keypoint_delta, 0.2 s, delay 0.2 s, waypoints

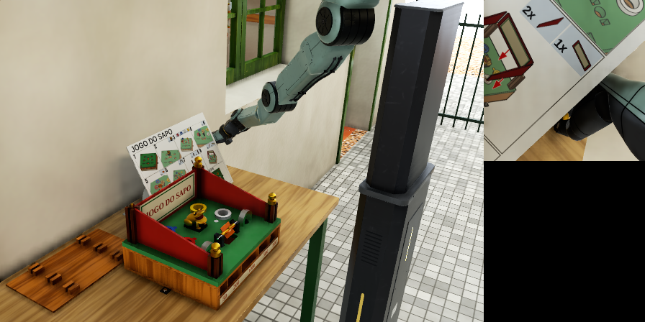R -126 830 1754, -10 99 9, -95 -12 29, 15, tips 19 38 149, 31 72 150, 8 73 151, -13 48 80. Base. Camera 857, 2 42 91, 100 -4 0

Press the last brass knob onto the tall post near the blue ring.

R500501500486498504514502495t502517493i498492496m499492496r500500494 B500500500
